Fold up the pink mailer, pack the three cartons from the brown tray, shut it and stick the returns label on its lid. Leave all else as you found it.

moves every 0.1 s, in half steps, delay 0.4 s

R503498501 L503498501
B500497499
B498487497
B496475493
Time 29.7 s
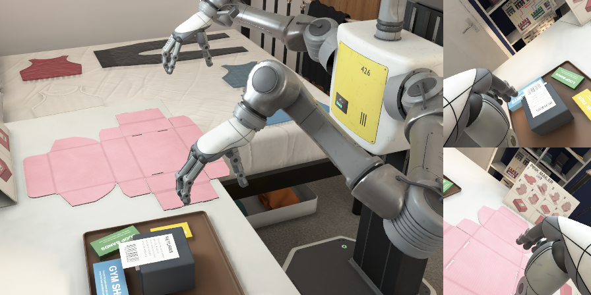C530 R481632589500600500406500465104t509490633i525612635m507613635r489613631e506615678 L499641455500600500594500535104t509510633i525388635m507387635r489387631e588631417

B495463490
B493453487
B492444485
B491439483
B490437483
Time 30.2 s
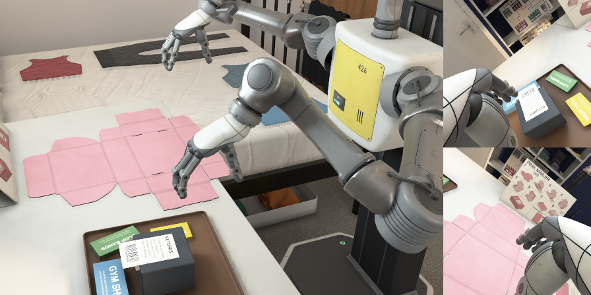C530 R480631597500600500406500467104t509490633i525612635m507613635r489613631e506615684 L496641463500600501594500533104t509510633i525388635m507387635r489387631e585631423

B490437483
B491439483
B492444484
B493451486
L503500495 B495461489
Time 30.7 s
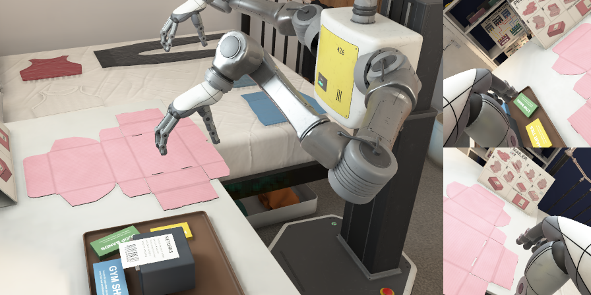C530 R476632637500600500404500472104t509490633i525612635m507613635r489613631e507615720 L484641502500600500596500528104t509510633i525388635m507387635r489387631e571631455

B496474493
B498487496
hold
hold
hold
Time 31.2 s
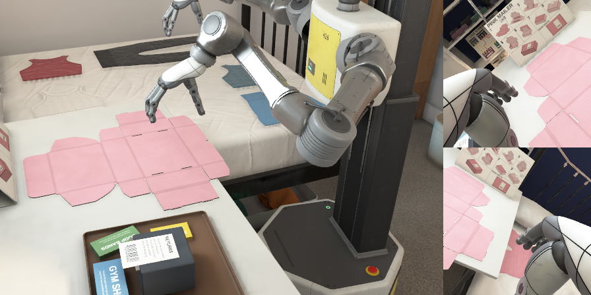C530 R474632671500600499403500477104t509490633i525612635m507613635r489613631e510615753 L475640536500600500597500523104t509510633i525388635m507387635r489387631e560631485

hold
hold
hold
hold
Li500499500
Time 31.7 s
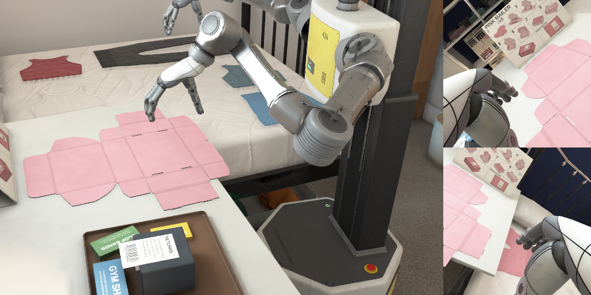C530 R474631672500600500403500477104t509490633i525612635m507613635r489613631e510615757 L475641537500600500597500522104t509510633i525388635m507387635r489387631e558631489

Lt502485504i501493497m500495500r500499500
Lt507453504i502476488m500485497r499490497
Lt514418492i503465478m499469492r497482493
Lt518407470i503464473m498460482r494466482
Lt515430464m498465479r494473483
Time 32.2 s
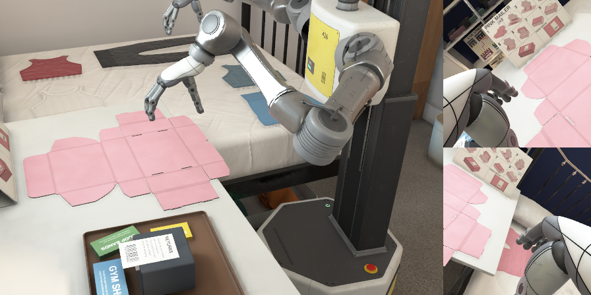C530 R474631672500600500403500477104t509490633i525612635m507613635r489613631e510615758 L475641537500600500597500522104t509510633i525387635m507387635r489387631e558631489

Lt508464473i501490490m499484488r496483488
Lt503487487i500497496m500491491r498492492
Li500499498r499493493
Ri500501500
Rt502515504i501507497m500504500r500501500 Lt500499499
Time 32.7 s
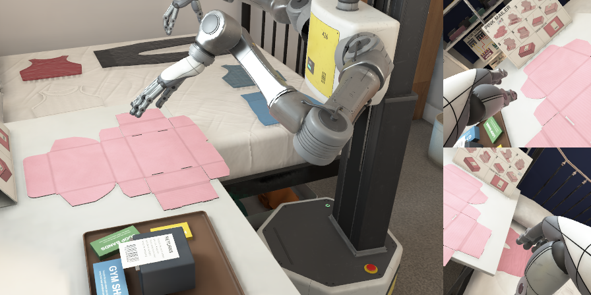C530 R474631672500600500403500477104t509490633i525612635m507613635r489613631e510615758 L475641537500600500597500522044t529403609i529346607m505339615r482352614e558631489

Rt507547504i502524488m500515497r499510497
Rt514582492i503535478m499532492r497518493
Rt518593470i503536473m498540482r494534481
Rt515570464m498534479r494527483
Ri501510489
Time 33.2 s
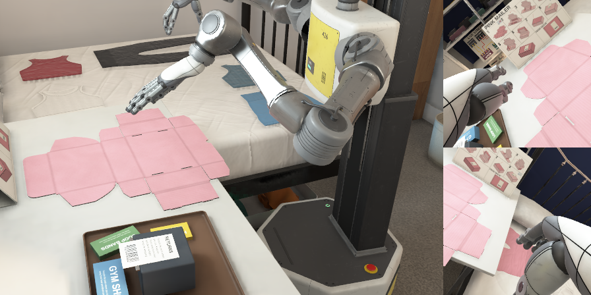C530 R474631672500600500403500477101t510498635i525614634m507615635r489614631e510615758 L475641537500600500597500522040t530396601i529345604m505334610r481344606e558631489

Ri500503496m500509491r498509491
Ri500501498r499507494
Rr499505495
R504500499497500499500t500501499r500502498
R508502491494500495500
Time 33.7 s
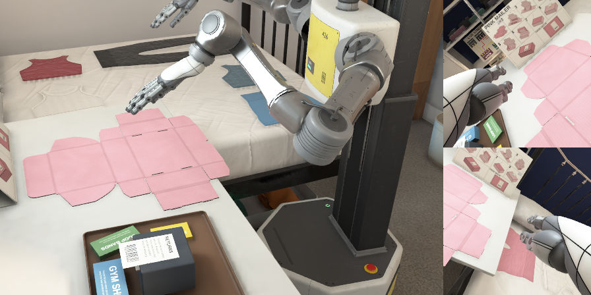C530 R474631672500600500403500477040t530602604i529654606m505663613r482650612e510615758 L475641537500600500597500522040t530395601i529345604m505334610r481344606e558631489

R514506483491498490500e495510497
R521510474484498484500e498510501
R527512466477498480500e499512498
R533510458471500474500e500514500
R539506452466500467500e499522503
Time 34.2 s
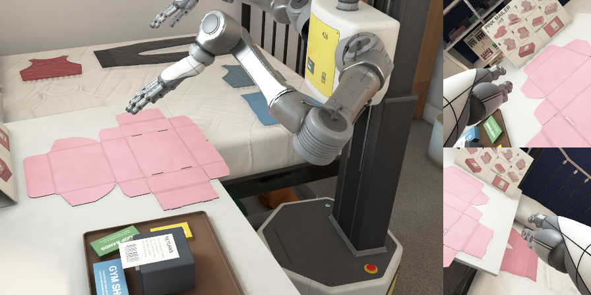C530 R475632671502600497403501477039t530605601i529655605m505665610r481656605e510615757 L475641537500600500597500522040t530395601i529345604m505334610r481344606e558631489

R546502446460502460500e500524500
R548494441456506453500e499526503
R548480441451510444500e500532500
R544466440446514435500e503534501
R536450442444520428500e506538505
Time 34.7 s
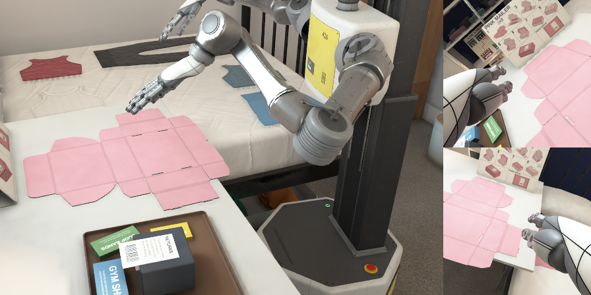C530 R485634659526593474405519474039t530605601i529655605m505665610r481656605e510618757 L475641537500600500597500522040t530395601i529345604m505334610r481344606e558631489

R520434450443526417500e504538501
R498422459441530407500e507542502
R466416471441536399500e509546503
R431416486442540388500e512548505
R395428506445544379500e511550501
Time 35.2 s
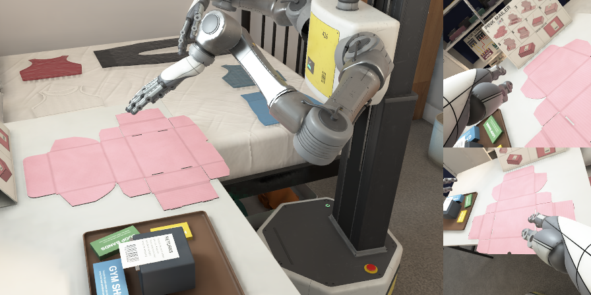C530 R497624642560545434423555468039t530605601i529655605m505665610r481656605e511625758 L475641537500600500597500522040t530395601i529345604m505334610r481344606e558631489

R357452526447546370500e516556503
R328490546447548364500e518554503
R307536567447550357500e520552504
R309580579447548353500e520552502
R335604575447538351500e513548496
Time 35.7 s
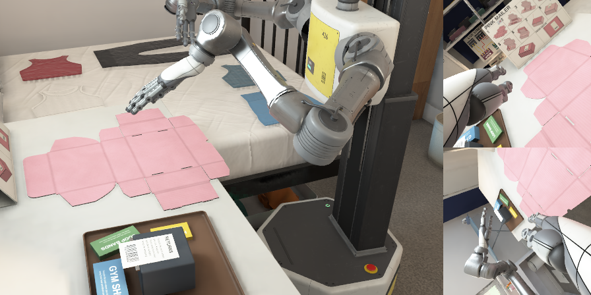C530 R478600637528453416484584448039t530605601i529655605m505665610r481656605e513635759 L475641537500600500597500522040t530395601i529345604m505334610r481344606e558631489

R377600549441522353500e503538489
R422576512433508355500
R460554479430494356500
R487542454429486361500
R508542439431480362500
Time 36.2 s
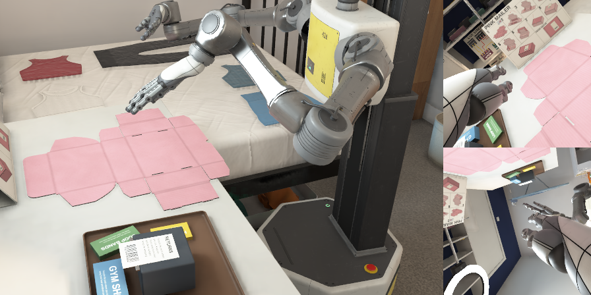C530 R427615656425455452541526412039t530605601i529655604m505665610r481656605e518647760 L475641537500600500597500522040t530395601i529345604m505334610r481344606e558631489

R530540428437476360500
R548536420444474361500e471504467
R564534411452472360500e469510462
R573546406472474364500e463504455
R556568424508484393500e459496450
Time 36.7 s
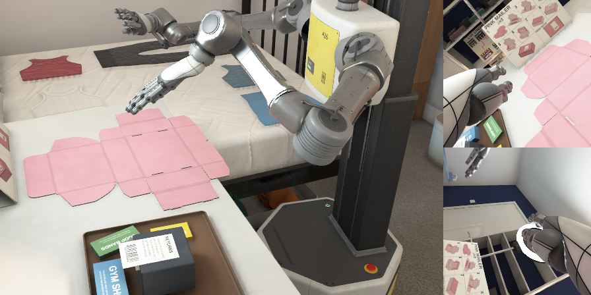C530 R420634646426537445513427433039t530605601i529655604m505665610r481656605e513652753 L475641537500600500597500522040t530395601i529345604m505334610r481344606e558631489

R525584452540492433500e458490448
R501588483556498464500e460490447
R490582503559500479500e464490451
R488574516558502486500e466488452
R491562524557504488500e469486453
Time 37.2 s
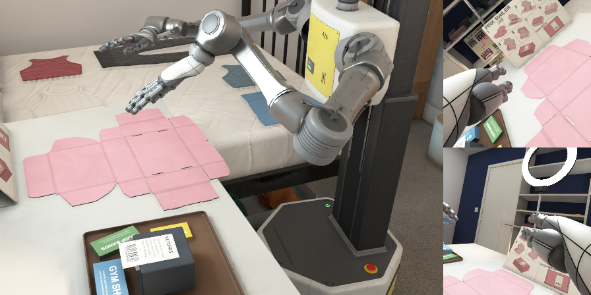C530 R437650624503569428438444445039t530605601i529655604m505665610r481656605e504653743 L475641537500600500597500522040t530395601i529345604m505334610r481344606e558631489

R494550529553504490500e470486453
R496540533549504489500e475490455
R496530533547506489500e478490457
R498520532544506493500e479486460
R499514532538504494500e481484466
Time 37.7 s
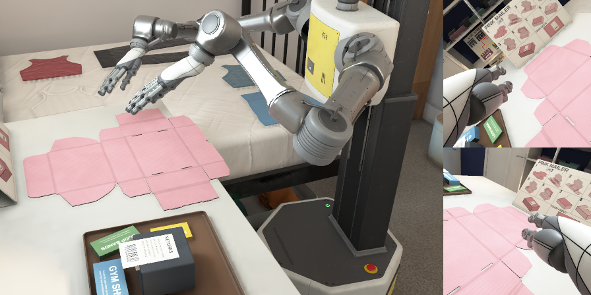C530 R435672629518594471430491429039t530605601i529655604m505665610r481656605e496651731 L475641537500600500597500522040t530395601i529345604m505334610r481344606e558631489

R501508529532504494500e484488469
R501502525528504495500e487492471
R502500520524504497500e490494474
R503498516518504498500e491494480
R502496512512502498500e493496483
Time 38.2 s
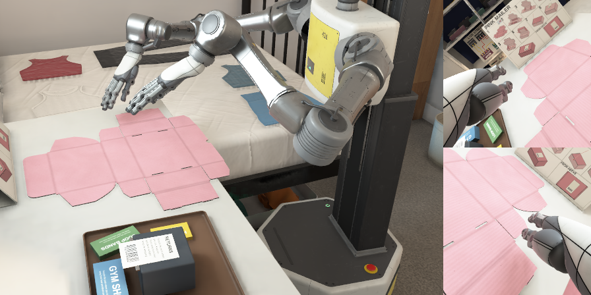C530 R434679639526596506427524436039t530605601i529655604m505665610r481656605e490647722 L475641537500600500597500522040t530395601i529345604m505334610r481344606e558631489

R502498508508500500500
hold
R503498501
R501498502500500500500
hold
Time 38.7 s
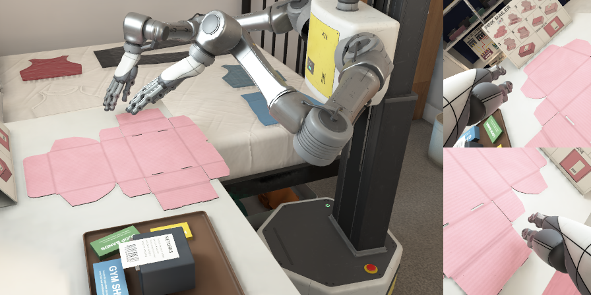C530 R434679644530593522426537444039t530605601i529655604m505665610r481656605e488646717 L475641537500600500597500522040t530395601i529345604m505334610r481344606e558631489

R503498501 L503500501
L508528487501502491500
L516564470505506482500
L521586460505506477500
L522588457505506475500
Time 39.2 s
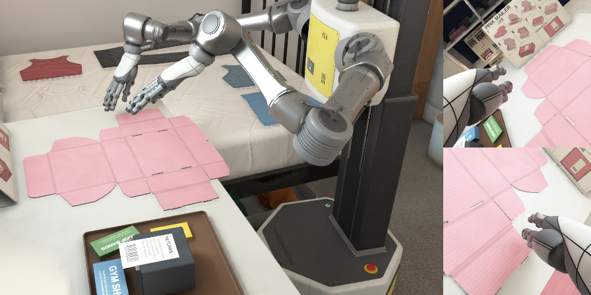C530 R434680644530593523426538444039t530605601i529655604m505665610r481656605e488645716 L475641537500600500597500522040t530395601i529345604m505334610r481344606e558631489

L523588459505506475500
L521588460505506475500
L521588460503506476500
L522586462503508476500
L515558474501506483500
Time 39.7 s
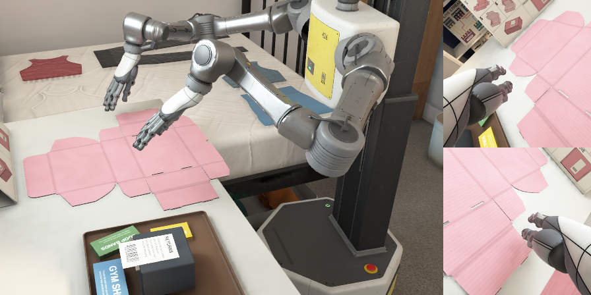C530 R434679644530593523426538444039t530605601i529655604m505665610r481656605e488645717 L480660528519598504597481517040t530395601i529345604m505334610r481343606e565636486

L507522489
hold
hold
hold
hold
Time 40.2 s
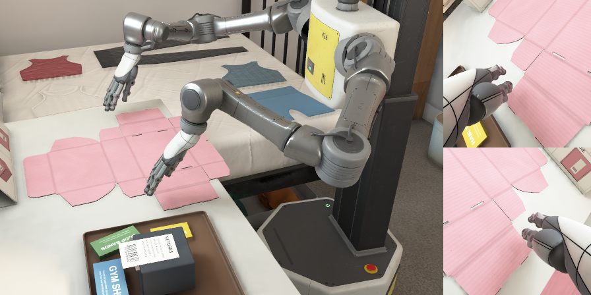C530 R434680644530593523426538444039t530605601i529655604m505665610r481656605e488645717 L485680519538593505592462511040t530395601i529345604m505334610r481343606e570642486

L501496504
hold
L501496504
hold
hold
R508522506 L505520503
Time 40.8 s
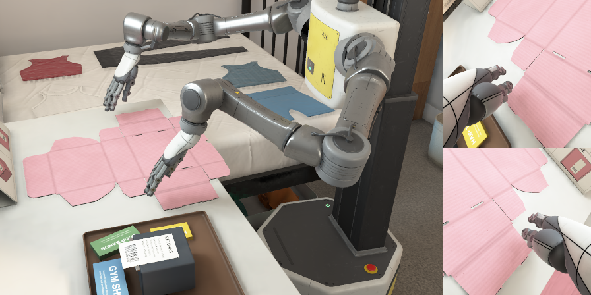C530 R434679644530593523426538444039t530605601i529655604m505665610r481656605e488645717 L485679520537593505592463511040t530395601i529345604m505334610r481343606e570642486

R513542508 L510542505
R513546508 L511546507
R511534507 L510536505
R510524505 L509524503
R512514505 L512516505
R517506507 L513506507
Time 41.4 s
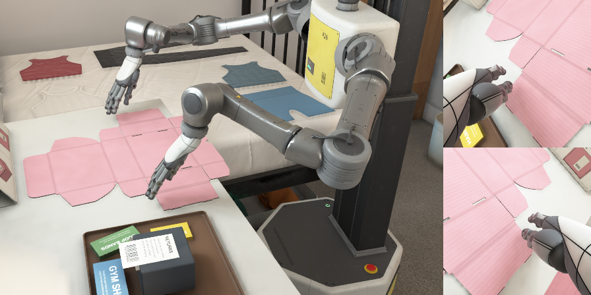C530 R435684645530593523426538444039t530605601i529655604m505665610r481656605e489648718 L486684520537593505592463511040t530395601i529345604m505334610r481343606e571645486

R523500512501500497500m500500501 L518498509501500497500
R532494515503500495500 L523492512500500494500m500501501
R541492518506500492500 L528490514501500491500
R555486522508500487500 L536484520502500485500
R564482524512500484500m500497503 L543482522502500480500
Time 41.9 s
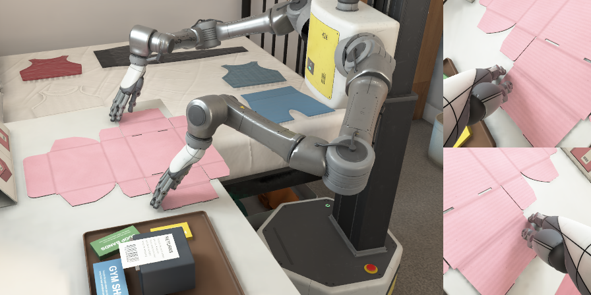C530 R438690646530593523426537444040t530605601i529655604m505666609r481656605e491652721 L488690521537593505592463511040t530395601i529345604m505334609r481343606e574648485

R555486522510500486500 L540486519502500485500
R543492518506500492500m500498502 L530490516501500491500m500502502
R531496513 L523496512
R523498512 L517498507
R513500507
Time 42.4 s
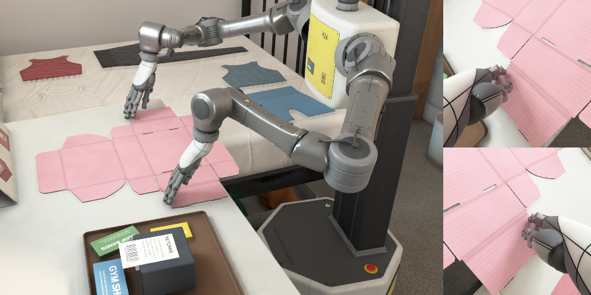C530 R451687651537589528429546446040t530605601i529655604m505667609r481656605e493651726 L497687525546588506588453511040t530395601i529345604m505334609r481343606e574645485

R505500503m501498502
hold
hold
hold
hold
